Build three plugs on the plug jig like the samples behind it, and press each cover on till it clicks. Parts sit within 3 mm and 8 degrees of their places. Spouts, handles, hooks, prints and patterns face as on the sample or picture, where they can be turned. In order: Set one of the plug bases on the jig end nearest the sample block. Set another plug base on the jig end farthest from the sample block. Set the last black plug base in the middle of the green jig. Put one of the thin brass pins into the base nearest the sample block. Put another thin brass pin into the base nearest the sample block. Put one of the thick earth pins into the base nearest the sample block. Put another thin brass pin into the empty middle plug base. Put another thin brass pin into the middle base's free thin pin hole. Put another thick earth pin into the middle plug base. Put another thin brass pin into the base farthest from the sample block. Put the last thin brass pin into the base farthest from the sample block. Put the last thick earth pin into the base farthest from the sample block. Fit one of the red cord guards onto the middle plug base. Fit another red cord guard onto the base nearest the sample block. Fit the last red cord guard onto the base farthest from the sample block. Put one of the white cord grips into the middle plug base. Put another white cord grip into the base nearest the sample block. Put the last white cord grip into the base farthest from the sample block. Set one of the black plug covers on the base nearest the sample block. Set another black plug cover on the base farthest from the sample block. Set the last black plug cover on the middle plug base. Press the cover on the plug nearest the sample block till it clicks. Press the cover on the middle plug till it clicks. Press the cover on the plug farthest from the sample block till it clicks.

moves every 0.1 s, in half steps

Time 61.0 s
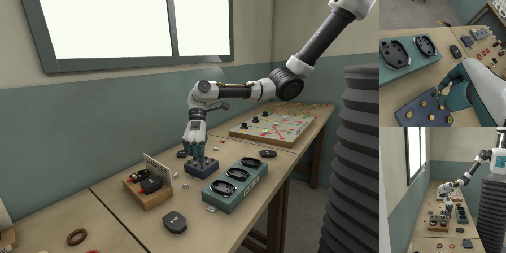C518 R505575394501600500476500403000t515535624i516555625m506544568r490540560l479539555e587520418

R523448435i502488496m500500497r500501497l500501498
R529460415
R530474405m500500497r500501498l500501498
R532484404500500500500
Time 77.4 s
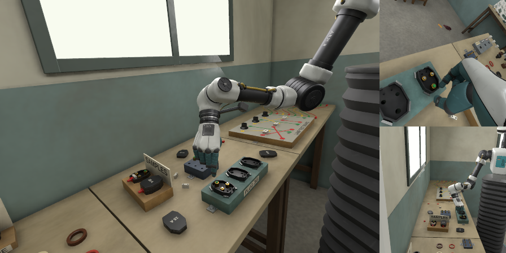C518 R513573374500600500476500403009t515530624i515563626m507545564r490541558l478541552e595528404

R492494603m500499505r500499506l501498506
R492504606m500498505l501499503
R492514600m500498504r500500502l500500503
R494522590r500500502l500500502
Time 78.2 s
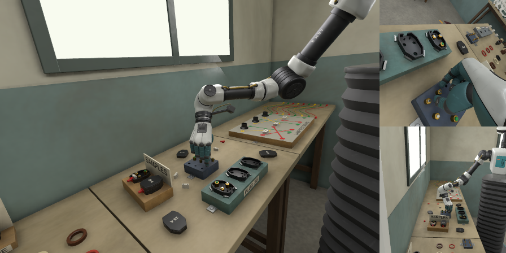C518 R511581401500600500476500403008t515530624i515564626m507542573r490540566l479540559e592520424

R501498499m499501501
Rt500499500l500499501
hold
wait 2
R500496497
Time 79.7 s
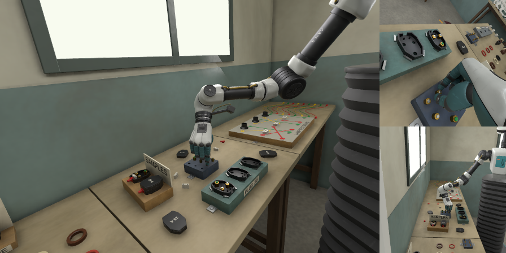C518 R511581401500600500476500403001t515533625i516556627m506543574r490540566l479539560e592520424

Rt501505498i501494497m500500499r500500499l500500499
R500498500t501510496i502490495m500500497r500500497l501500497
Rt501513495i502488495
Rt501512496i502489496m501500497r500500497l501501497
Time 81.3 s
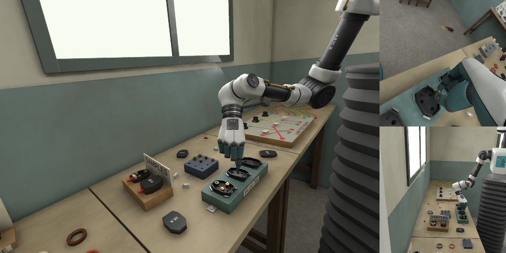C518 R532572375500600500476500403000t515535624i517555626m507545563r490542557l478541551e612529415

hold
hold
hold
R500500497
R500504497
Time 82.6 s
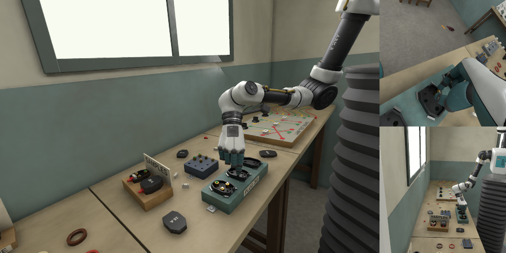C518 R532577375500600500476500403000t515535624i517555626m507545563r490542556l478542551e612530413

R501498499
hold
hold
Rt502506499i501494498
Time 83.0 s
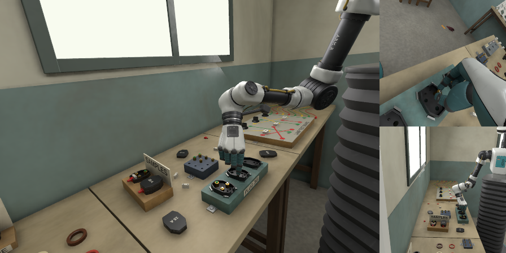C518 R532577375500600500476500403000t515535624i517555626m507545563r490542556l478542551e612530413

R501500499t501500500i500499500
R501498499t500498500i500502500
R500494500t499496500i499504500
R494480503t499494499i499508499m500500502r500499502l500499501
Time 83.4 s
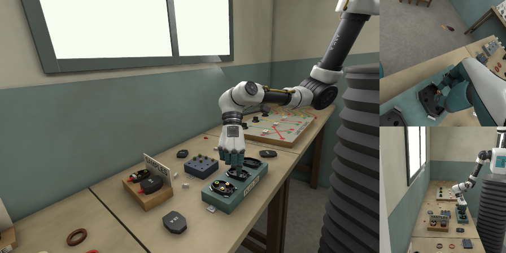C518 R532577375500600500476500403004t515532624i516558626m507545563r490542556l478542551e613530414

R487470513t500496500m500500504r501497503l500500503
R469472534t500499500m500499504r500499506l500499503
R451482556m500499507r500500504l501498506
R437490570m500500504r500500503
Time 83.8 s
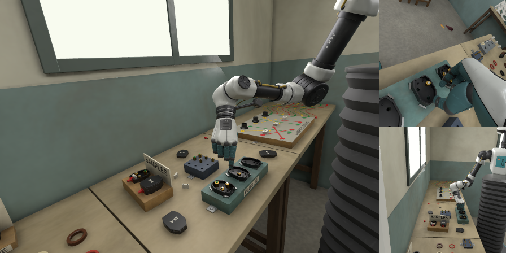C518 R526573382500600500476500403011t515529624i516565625m507544568r490540561l478540555e607527420

R436498574m500501504r500500502l500500503
R434502576m500500502r500500502l500500502
R437506573m499500502r500500502
R439514569m499500502r500500502
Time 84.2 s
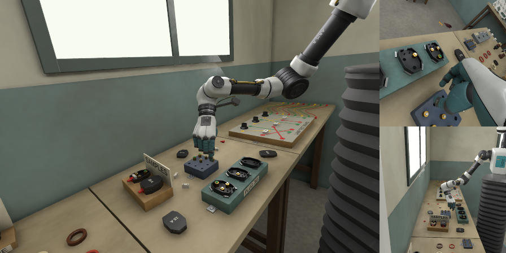C518 R513573398500600500476500403010t515529624i516565625m506544572r490540564l478539559e594520426

R447522560m500500502r500500502
R466530539
R487532515l501500500
R500522500
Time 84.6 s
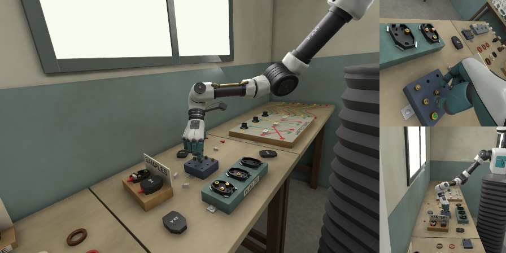C518 R505580406501600500476500403010t515529624i516565625m506544574r490540566l478539559e585516423

R503506497
hold
hold
hold
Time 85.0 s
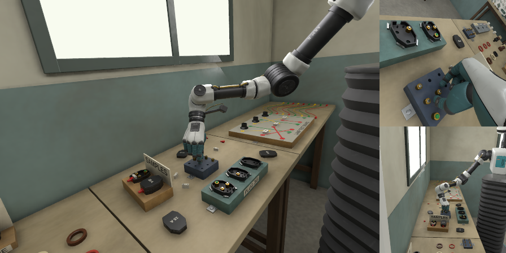C518 R505581406500600500476500403010t515529624i516565625m506544574r490540566l479539559e585517423

hold
hold
hold
Rt500505500i500497500
hold
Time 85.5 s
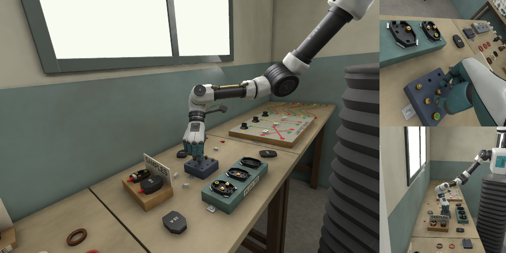C518 R505581406500600500476500403009t515530624i516564625m506544574r490540566l479539559e585517423

Ri500497500
Rt500504500i500496500
Rt500504500
Rt500504500i500496500
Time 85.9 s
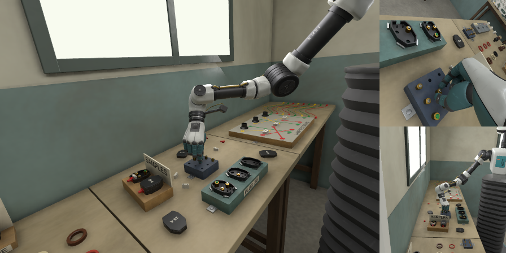C518 R505581406500600500476500403002t515535624i516560625m506544574r490540566l479539559e585517423

Rt500499500i500496500
Rt500501500i500499500
Rt501507498i501496498m500500499r500500499
Rt501513496i501492497m500500497r500500497l500500497
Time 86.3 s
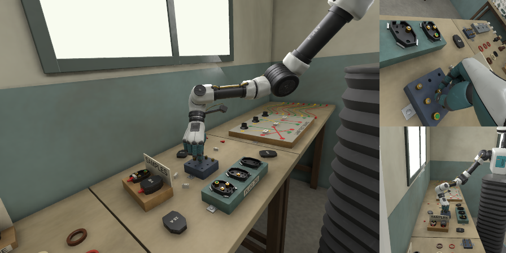C518 R505581406500600500476500403001t515535625i516558625m506544574r490540566l479539559e585517423

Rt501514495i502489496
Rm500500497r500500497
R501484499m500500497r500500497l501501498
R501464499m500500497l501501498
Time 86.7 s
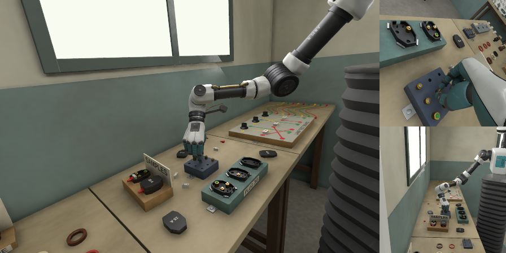C518 R505580406500600500476500403000t515537624i516558625m507544570r490540562l479540556e585517423

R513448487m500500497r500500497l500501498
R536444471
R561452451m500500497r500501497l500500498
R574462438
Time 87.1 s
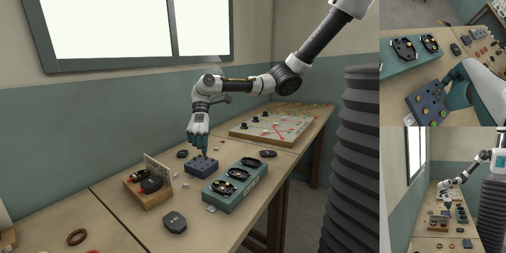C518 R511571401500600501476501403000t515537624i516558625m507544567r490540559l479541554e593518429

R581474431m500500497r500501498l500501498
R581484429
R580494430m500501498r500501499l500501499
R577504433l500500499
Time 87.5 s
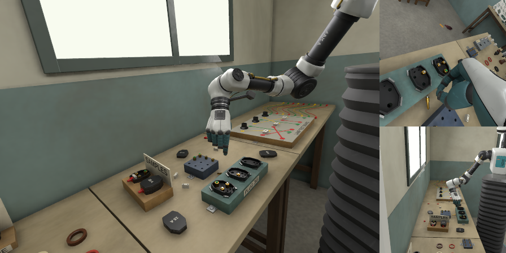C518 R527567388500600501476500403000t515542622i517553624m507545564r490541557l478542552e607522429

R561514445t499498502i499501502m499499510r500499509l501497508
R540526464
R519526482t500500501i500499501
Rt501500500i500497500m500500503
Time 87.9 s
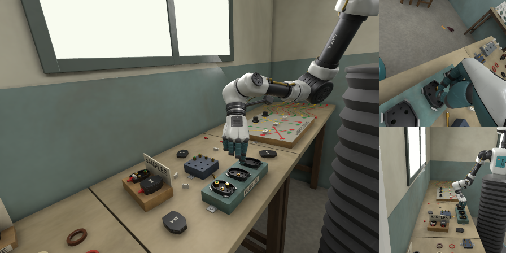C518 R536572380500600500476500403000t515540624i516554626m506543573r490540565l479539559e616527423

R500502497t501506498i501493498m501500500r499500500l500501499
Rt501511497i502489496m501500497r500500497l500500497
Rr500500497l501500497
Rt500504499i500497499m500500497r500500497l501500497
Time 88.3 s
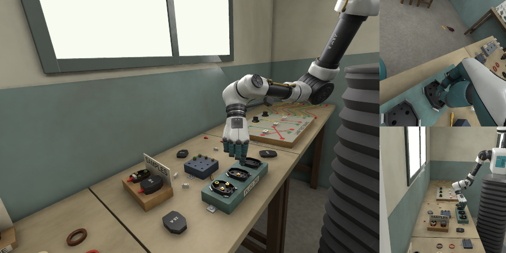C518 R536572380500600500476500403000t515542624i517552625m507543571r490540563l479539557e616527423

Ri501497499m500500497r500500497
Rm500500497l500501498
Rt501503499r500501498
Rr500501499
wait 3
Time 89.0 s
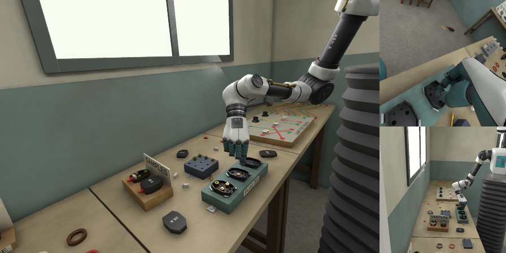C518 R536572380500600500476500403000t515541624i517553626m507543568r490541560l479540554e616527423

R497484500500506500500
R490474501500514500500t500500499i500499499m500500501r500500501l500500501
R479480507500530503500t500494500i499505500m500500504r500499503l500499503
R467496510500546503500t500490500i498510500m499500506r500498504l500499504
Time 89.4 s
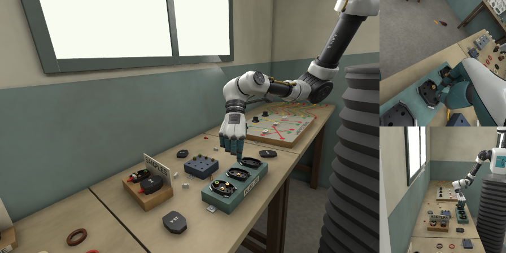C518 R533569381499600500462500407000t515538624i517555625m507543571r490540562l479539556e616527424

R462510512500556503500t500490500i499510500l500499504
R459516512501560504500t500494500i499506500r500500502l500500502
R459520512503562506500m500500501l500500501
R457522511503562506500r500501501
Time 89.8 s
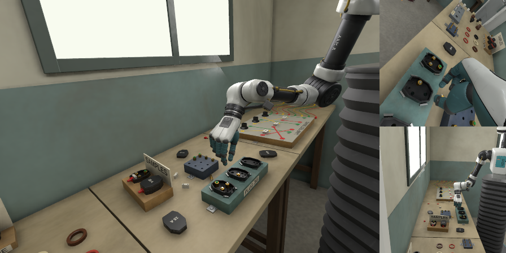C518 R525573384497600501428499431008t515530624i516563625m506544574r490540565l478539559e619529418

R456526512501562504500r500501501
R456528512503562506500
R457530514504560504500
R460532511504556504500
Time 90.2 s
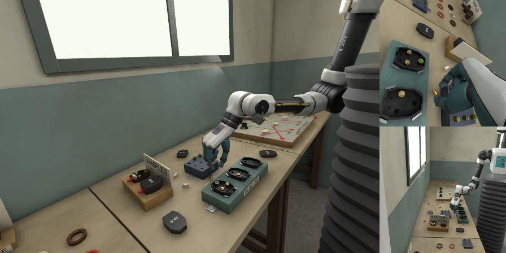C518 R516579387496600504406497466008t515530624i516563625m506544575r490540566l478539559e620533406

R469532508503544503500t500501500
R479528504503530503500
R490516501503516500500
hold
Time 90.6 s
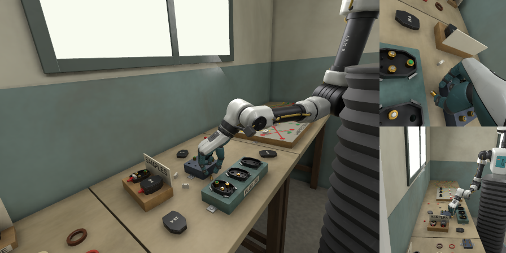C518 R512584388496600506401497485007t515531624i516563625m506544575r490540566l478539559e617534399

hold
hold
R501508499
R501516499501500501500
R500522500
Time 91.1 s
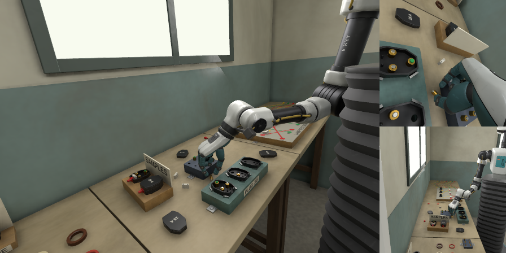C518 R512586388496600506401497485007t515531624i516563625m506544575r490540566l478539559e617534398

R501522499
R500516497
R500510497
R500504500
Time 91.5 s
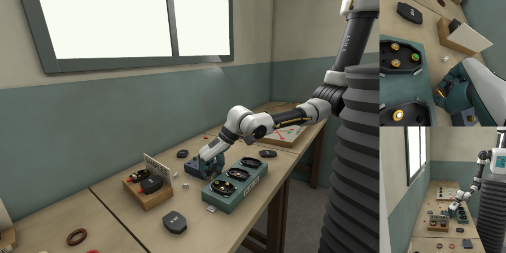C518 R512590388495600507401496485007t515531624i516563625m506544575r490540566l478539559e617534397

hold
hold
R501500499t499503500i500497500
hold
Rt499504500i500496500
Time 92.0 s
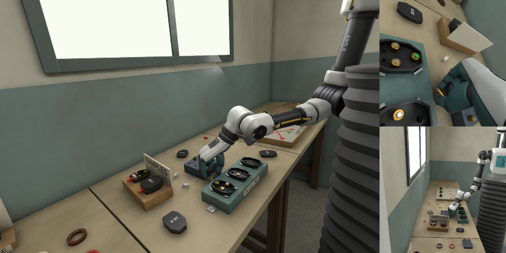C518 R512590388495600507401496485004t515533624i516560625m506544574r490540566l478539559e617534397

Rt500504500i500496500
Rt500504500i500496500
Rt500504500i500496500
Rt500502499i500498499
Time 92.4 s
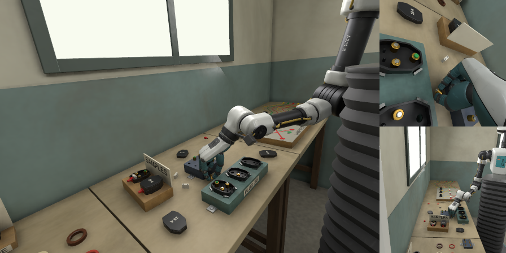C518 R512590388495600507401496485001t515535625i516557626m506544574r490540566l478539559e617534397

Rt501507498i501494498m500500498r500500499l501500499
Rt501508497i501493497m500500497r500500497l501501498
Ri501494498m500500497l501500497
R500498497m500500497r500500497
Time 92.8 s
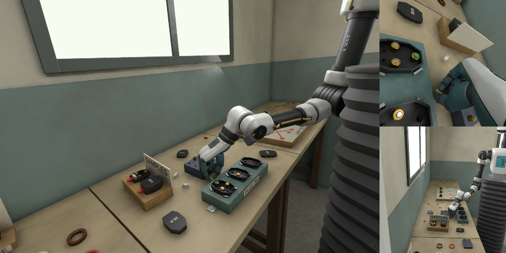C518 R512590389495600507401497485000t515535624i516556625m506544572r491540563l479539557e617534397

R500496497m500500497l500500498
R499490499m500500497r499501498
R500482500l500501499
R501476499
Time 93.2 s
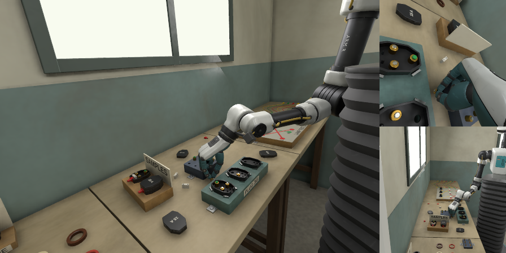C518 R512588389495600507401497485000t516540623i517552624m506544568r490541561l479540555e617534398

R501472499i500497499
R500470497t500503500i500496499m500500499r500500499l500500499
R499468499t500499502i500500502m500500506r500499505l500499505
R500470497t500500502
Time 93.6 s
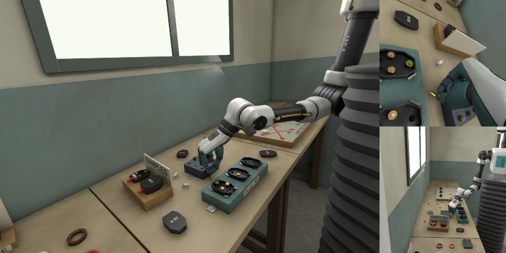C518 R512582388495600507401496485000t515539624i516553626m506543571r490540563l479539558e617534398

R501470499t500502501i500498500
R501476499t500501500i500496499
Rt500507497i501492497m500500499r500500499l500500499
Rt500508497i501491497m500500497r500500497l501500497
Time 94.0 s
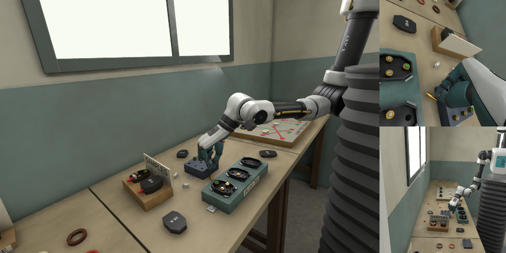C518 R512579388495600507401496485000t515540624i517551625m506544573r490540565l478539559e617534399

Rt500505498i501495498
R501502499t501504499i501496499
R501512499503500500500t501499500i500502500m500500501r500500501l500500501
R501522499504500501500t500493500i499509500m500500502r500500502l500500502
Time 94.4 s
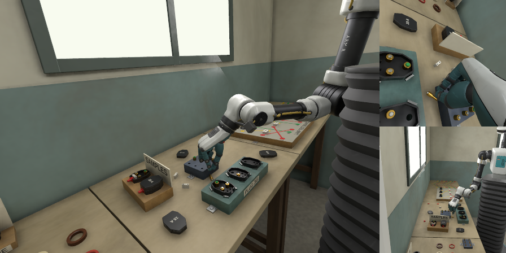C518 R512581389495600508401497485000t515538624i517551626m506544572r490540564l479539558e617534399

R500524497504500501500t500491500i498512500m500500503r500500502
R500524497503500500500i499510499r500500502
R501524499503500500500l500500501
R501522499t500499500
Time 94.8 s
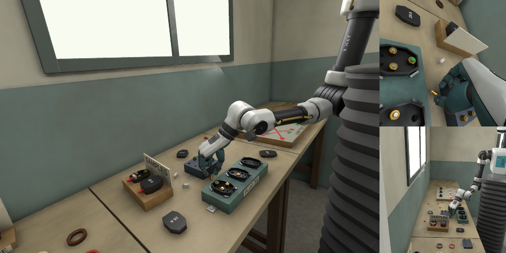C518 R512586389495599510401497485007t515531624i516562625m506544574r490540566l479539559e617534397

R501522499
R500516497
R501512499
R501506499
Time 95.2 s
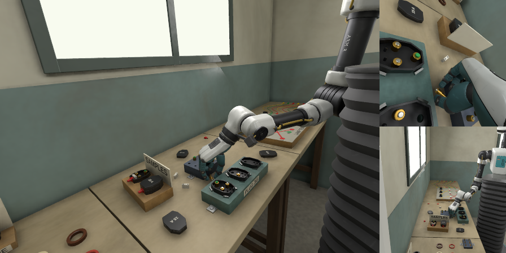C518 R512590389495599510401496485008t515531624i516562625m506544574r490540566l478539560e617534396

hold
hold
R500500500t500505500i500497500
R500498500
Rt500505500i500497500
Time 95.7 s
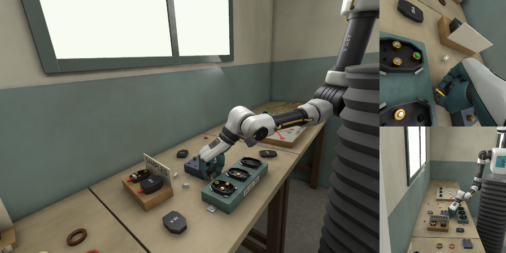C518 R512590389495599510401497485003t515534624i516560625m506544574r490540566l478539560e617534396

R501498499500498500500t500501500i499500500
R510496499500488500500t500505499i500496499m500500498r500500499l501500499
R518496499500474500500t501507498i501494498m500500497r500500497l501500497
R525498506500456500500m500500497
